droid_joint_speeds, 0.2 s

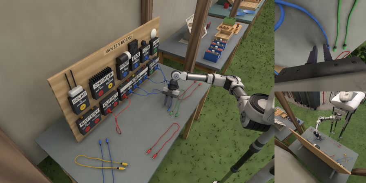R joints 68 78 -90 96 106 -82 -73, 724 -68 23, -7 49 -87, -99 -14 0, 20. Torso joints 662. Base. Camera 383 732 946, 45 -58 -68, -80 -60 -1

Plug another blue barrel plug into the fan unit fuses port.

[-0.01, 0.09, 0.14, 0.07, 0.09, -0.11, 0.11, 0.78, 0.000, 0.000, 0.000, 0.00]
